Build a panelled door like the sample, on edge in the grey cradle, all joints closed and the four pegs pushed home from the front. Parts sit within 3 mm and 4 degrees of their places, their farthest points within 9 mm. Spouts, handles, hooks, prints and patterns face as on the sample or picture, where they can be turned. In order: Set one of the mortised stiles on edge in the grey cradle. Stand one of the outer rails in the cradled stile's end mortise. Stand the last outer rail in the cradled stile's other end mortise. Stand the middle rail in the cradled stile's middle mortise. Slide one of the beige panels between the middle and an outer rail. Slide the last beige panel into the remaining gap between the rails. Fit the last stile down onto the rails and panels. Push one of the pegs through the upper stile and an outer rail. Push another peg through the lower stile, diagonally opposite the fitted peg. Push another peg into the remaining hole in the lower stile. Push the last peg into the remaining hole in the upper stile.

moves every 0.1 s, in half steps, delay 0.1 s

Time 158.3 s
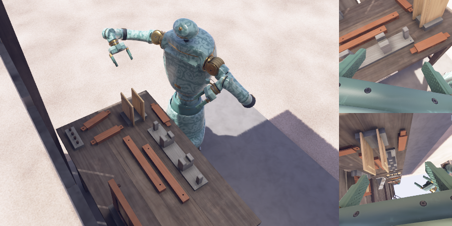C549 R439827645550563440577499563110e427832737 L553827555426564480501531595110e643843579

hold
L500498500
L494496501505500505500
L486490501515498513500
L477484499525498521500e491512496
L469476498537498529500e489512494
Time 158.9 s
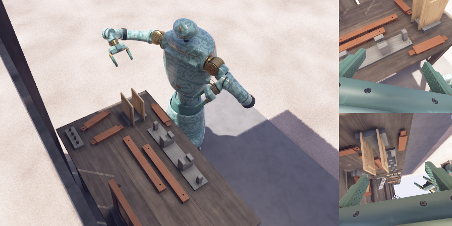C549 R438828645550563440577499563110e427832737 L551826555423562483500527596110e642844578

L462464496549496537500e482518492
L456452493561496544500e473522489
L452440486572496550500e469526488
L452428477585498555500e462528486
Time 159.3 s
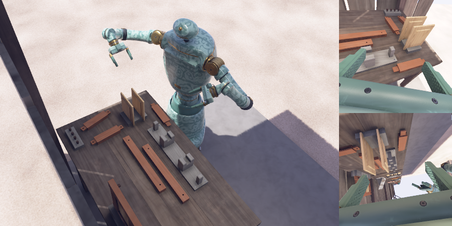C549 R438827645550563440577499563110e427832737 L544820555410544499495492600110e638847576

L453416463599500561500e455530481
L458406446613502562500e448528478
L463404422624506562500e444524475
L466410399636512561500e437520475
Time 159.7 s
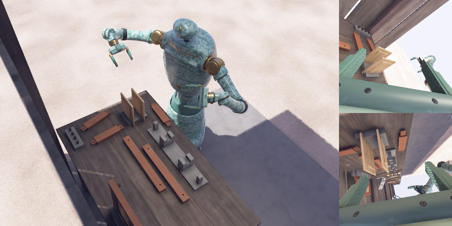C549 R438828645550563440577499563110e427832737 L534803547401500514510430571110e630852572

L467426374644516559500e431516474
R500498502 L466448350650520560500e427510473
L459478335653524557500e424504471
L449514329653526553500e424498471
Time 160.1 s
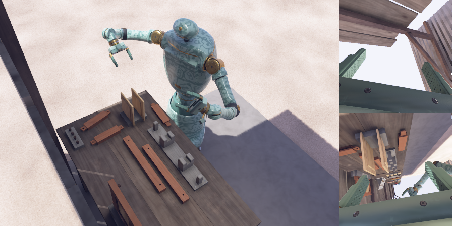C549 R439827645550563440577499563110e427831737 L526787523413451498548415479110e616854566

L435546332652526551500e422488472
L426578344649522548500
L420602366643518545500
L419620388635510541500
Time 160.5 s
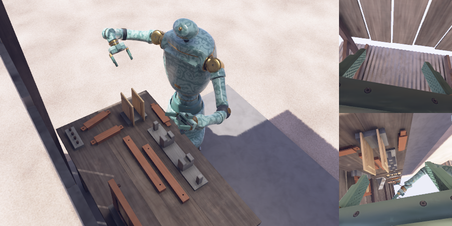C549 R438827645550563440577499563110e427831737 L513795489427448455553499415110e600852560

L420628415628502534500e433464482
L430628439619496530500e437460483
L443620463606490526500e444458487
L457608481592484519500e449458490
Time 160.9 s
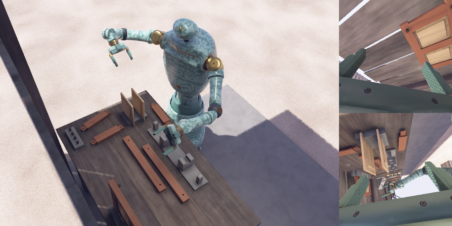C549 R438827645550563440577499563110e427832737 L496820470433487426539578452110e585845556

L469594490581480515500e453460492
L482576500568480512500e462466494
L489560504555480509500e469468496
L495544507544482505500e473470498
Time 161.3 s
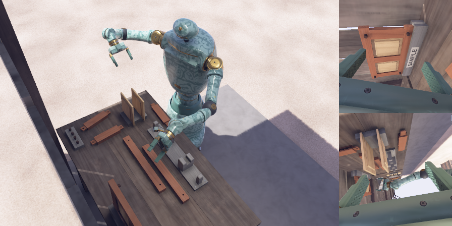C549 R438828645550563440577499563110e427832737 L488840467442525422530595509110e575837555

L499530506531486504500e479478498
L501518506521490502500e488486501
L501508504511494502500
hold
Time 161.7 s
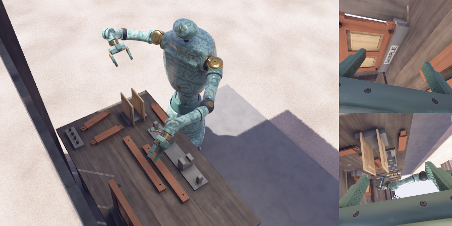C549 R438827645550563440577499563110e427832737 L488848468449543425525590535110e571833555

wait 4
L502498502
hold
hold
hold
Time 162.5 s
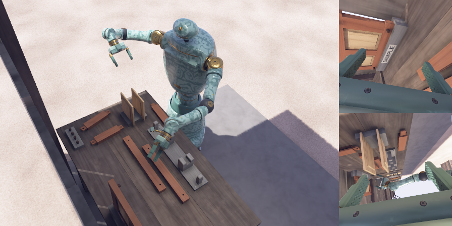C549 R438827645550563440577499563110e427832737 L488848468450544425525590537110e571833555

R502498500
R503496495497500497500
R506492489496502491500e499504496
R510484479492504483500e499506496
R512474471488508474500e498508492
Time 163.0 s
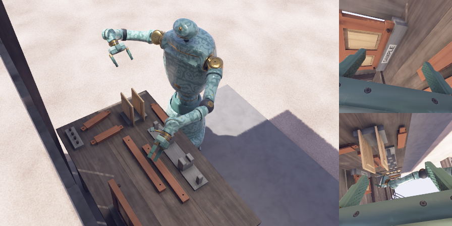C549 R440826642553558438578496562110e426832736 L488848468450544425525590537110e571833555

R514462460484510465500e499516488
R512452452482512455500e499518484
R511442447482514445500e498520480
R502434444483516432500e497522478
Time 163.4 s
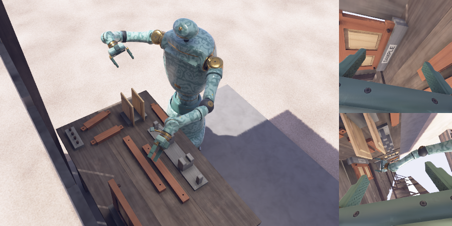C549 R442818634561536429579481558110e426835734 L488848468450544425525590536110e571832555

R489422441483518422500e498524474 L500498500
R473416440485520411500e500526471
R454418440489520402500e500528469
R433428437493520391500e501530465
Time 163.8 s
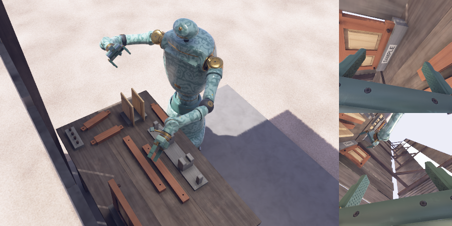C549 R437800620557487419560439552110e425840727 L488848468450544425525590536110e571833555

R410444435498518386500e500528463
R394468435503516379500e502528463
R384498435508514376500e504528462
R381532431514514374500e506528460
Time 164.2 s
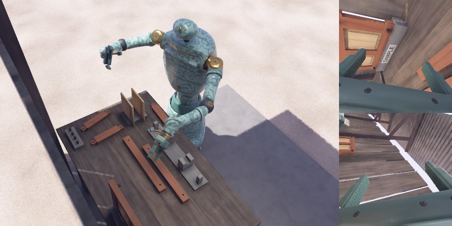C549 R420793609527456414508412548110e425844721 L488848468450544425525590537110e571833555

R387566430518512375500e506526460
R401596431521512379500
R423618437525512386500
R447632442526510392500
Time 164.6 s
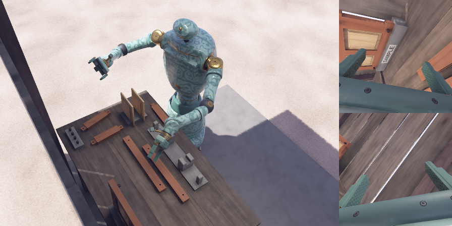C549 R399807594482464408438431538110e426849712 L488848468450544425525590537110e571833555

R471640449528510400500
R491638459530508412500
R507632468530508422500
R518612478527508435500
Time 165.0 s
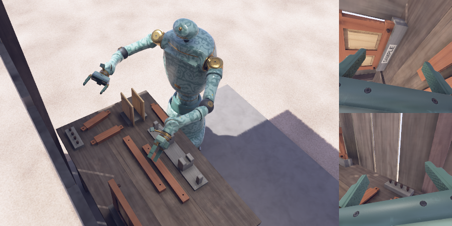C549 R394839583464507407408483534110e427852704 L488848468450544425525590537110e571833555

R523598485525506446500
R525576491520504459500
R522558495516504470500
R516536499512502481500
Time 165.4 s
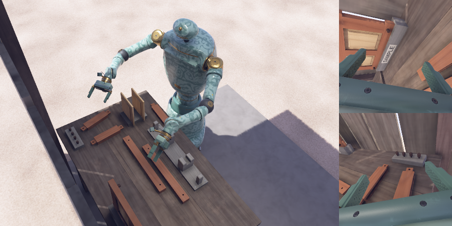C549 R398855581467530410407507537110e428853701 L488848468450544425525590537110e571833555

R508516500506500491500
hold
hold
R500498500
hold
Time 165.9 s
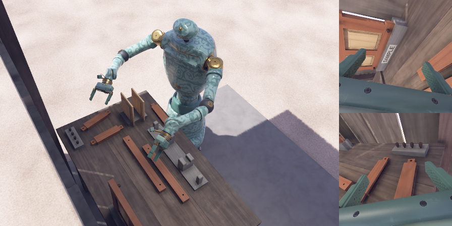C549 R399858581468535412408511538110e428854699 L488848468450544425525590536110e571833555

L507498505504502499500
L517498513508504498500
R502498502 L536498523516506497460
L555498535525508495460
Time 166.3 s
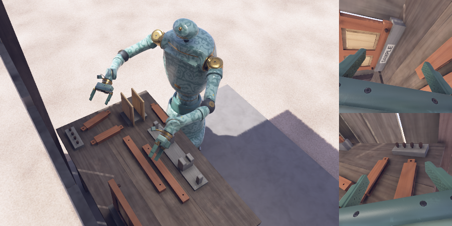C549 R399858580468535412408511537110e428854699 L491848470449549429527587541110e575833554

L569496545533510493460
L576494551537512492480e572482491
L579496555539514492500e570476493
L579496555541514491500
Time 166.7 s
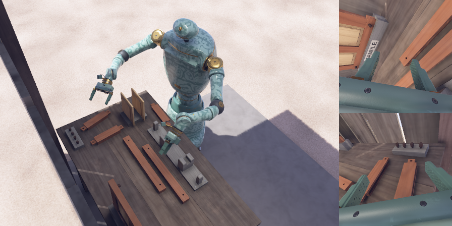C549 R399858580468535412408511537110e428854699 L504847478448565444534575556061e586832552

L579494555541514491500
L581494554541514491500
L581492554539514492500
L577492553537514492500
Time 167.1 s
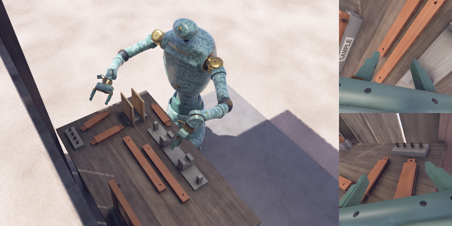C549 R399858580468535412408511537110e428853699 L523847490449582473545552572061e601826552

L565492547531512493500
L548494533523508495500
L527496519516504497500
L512498508
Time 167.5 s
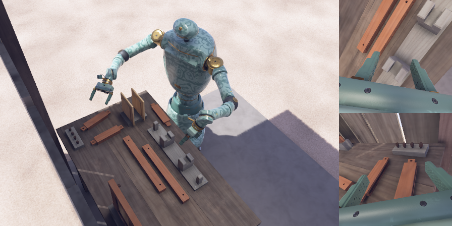C549 R399858581468535412408511537110e428853699 L533846497451586489552539576061e606824553

L503500503
hold
hold
B501501499
B503505495
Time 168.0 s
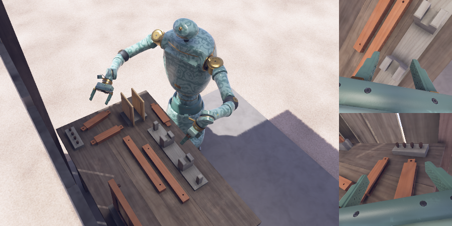C549 R399858581468535412408511537110e428853699 L534846498451587491552537577061e606824553

B507510490
B511515485
B514519480
B517523476
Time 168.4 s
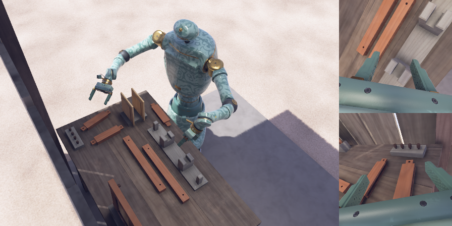C549 R397858580465535413410511541110e431854698 L528846492451587493555537575061e602824544

B520527472
B522530470
B523531468
B524532467
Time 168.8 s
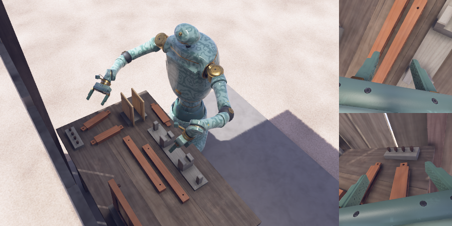C549 R393858580458535416413511548110e435853695 L517846482451587497560537571061e596824531

B524532467
B523531467
L502500500 B522529469
B520527472
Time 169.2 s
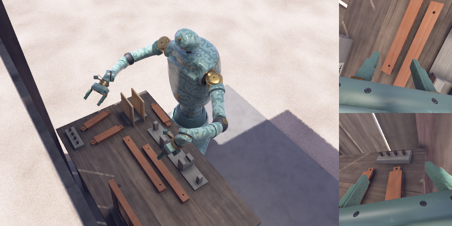C549 R387858580450535421418511557110e441854690 L499846470451587502568537564061e582824508

B518524476
B515520480
B511515484
B507511489
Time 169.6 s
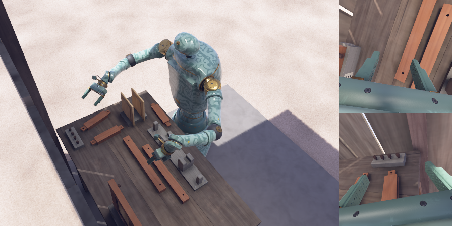C549 R383858580445535424422511561110e444853687 L490846463451587505571537560061e575824498

B504505494
hold
hold
hold
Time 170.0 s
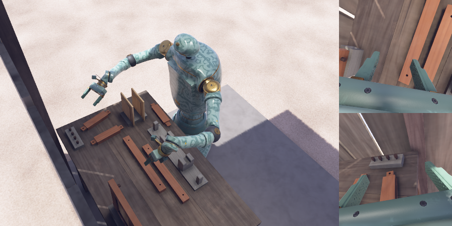C549 R382858581444535425423511563110e445853686 L487846462451587506572537559061e572823494

hold
hold
hold
R506506499505500497500 L499518513505502497500
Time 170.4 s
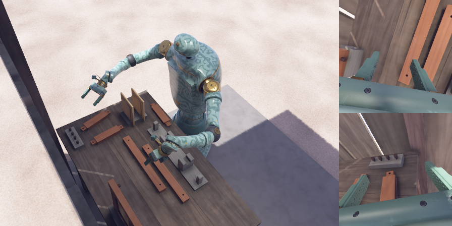C549 R382858581444535425423511562110e444853686 L487846462451587506572537559061e572824494

R511512496511500494460 L493542524515506493500
R518524490520502488460 L488572537524508487500
R526536488527504482464 L484590550529512484500
R532542487532504479500 L483600557533512483500
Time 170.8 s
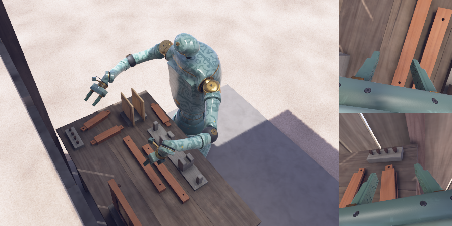C549 R386863579446549431424509565066e443852682 L485859470459589521578522559061e567827495

R534542487534502478500 L485598556533512483500
R534542487534502478500 L489578543528510486500
R532542489534502478500 L492554530518508490500
R532540489534504478500 L496528517509504494500
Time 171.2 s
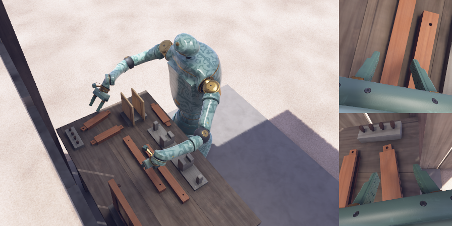C549 R392872576455571447427504568066e441849673 L482876479471586541583502555061e557833499

R532536489532504479500
R527526492525502484500
R518516496516500490500
R508508500
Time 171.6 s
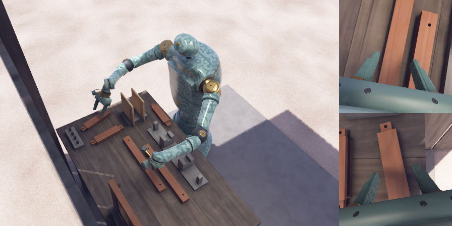C549 R397878574462584461428500569066e440847664 L482877480472586543584500555061e556833499

R504502501502500498500
hold
R500498500
hold
R500500500 L500500502
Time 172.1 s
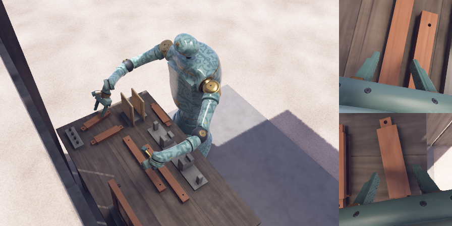C549 R398879574463585462428500569066e440847663 L482877480472586542583500555061e556833499

R497508497 L497508507
R494518491 L492520512502502500500
R488534482 L484536522
R483544477 L480548529
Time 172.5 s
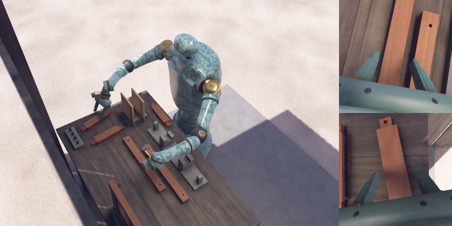C549 R397881573463585462428500569066e441847662 L481880481472586543584500554061e555834500

R483546479 L480550529
R484540483 L485542524
R490526490 L491528516
R494512493 L496514509
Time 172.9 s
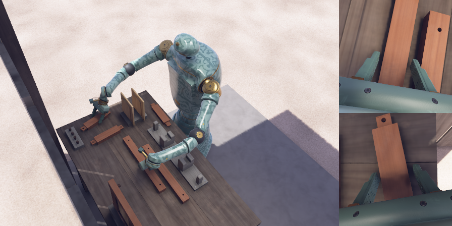C549 R393891569464585463428500569066e443849656 L477890487472586544584499554061e553839502

R498504498
hold
hold
R500498500500500500460 L500500500500500500460
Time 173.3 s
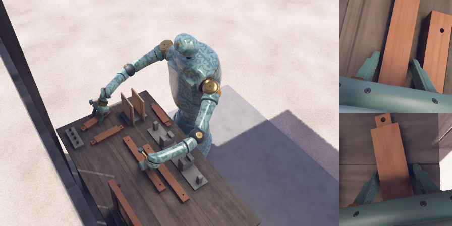C549 R393892568463585462428500569066e443850655 L477891487472586544584500554061e553840502

R500498502500500500460 L500498500500500500460
R502498502500500500460 L500498502500500500460
R500498502500500502490 L500498502500500502490
R500498500500500500490 L500498502500500502490
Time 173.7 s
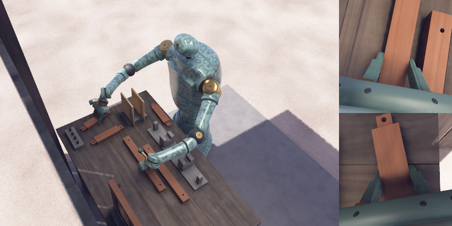C549 R393892568463585463428499569049e443850655 L477891487472586544584500554045e553840502

R500498500498500500490 L500498500500500500490
hold
hold
L502498502
hold
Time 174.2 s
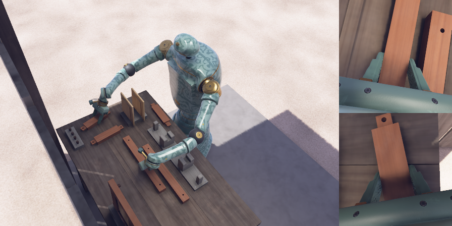C549 R393892568463585462428500569050e443850655 L476891487472586544584500554045e553840502

hold
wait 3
R502498502
R502496502
hold
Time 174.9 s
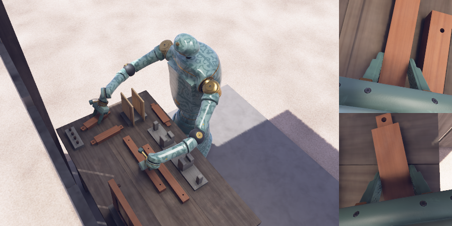C549 R393892568463585462428500569050e443850655 L477891487472586544584500554045e553840502

hold
hold
R500490502 L500490500
R500480502 L500480500
R502466500 L500466502
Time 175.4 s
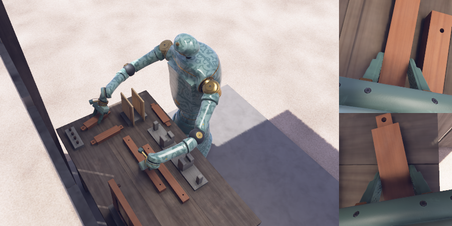C549 R393890568463585462428500569050e443849655 L476890487472586543584500554045e553840502

R502456502 L504454501
R504446501504498501500 L505442495496506499500
R505442503509494504500 L504438489491512498500
R511438502516486507500 L504434483484520493500
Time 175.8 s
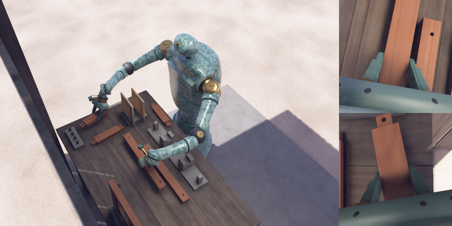C549 R393880568463585464427497568050e441845655 L477879486475587542586501551045e553835500

R515434505522480510500 L508434478480524492500
R520430506527476511500 L509432476476528491500
R524428507529474510500 L509432476476530491500
R528432506529472510500 L507434476476530491500
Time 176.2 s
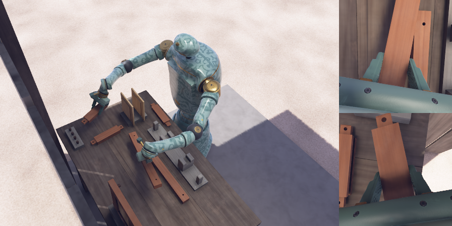C549 R396868569462588472419482556050e439839652 L478868482486594532594502535045e549827500

R530434506527472513500 L510436478476530491500
R534440507527470513500 L510440478474530491500
R536444507527470511500 L510440479474530493500
R536448505526470509500 L510442479474530493500
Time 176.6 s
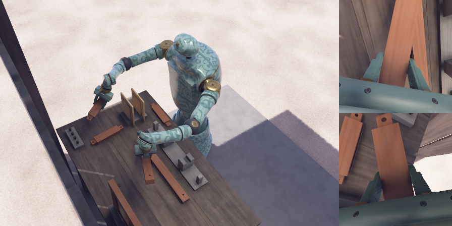C549 R402855570459589481412466533050e438831649 L480856476498599515599500513045e544818502

R538452504524470509500 L510446481474530493500
R537456502525468511500 L508448482474528493500
R537460502523468511500 L509448484474528493500
R535466501523468511500 L509450486474530493500e512476497
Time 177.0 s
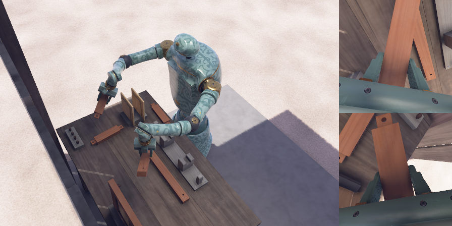C549 R409846571455589488411456506050e438824646 L481845472504600496600496492045e543812502

R535470501521468512500 L509454486474530493500e513478495
R532472497521468512500 L510456488474528493500e517476494
R529474494521468514500 L508458490474528493500e519480494
R525476491519466514500 L508458490474530493500e519486494
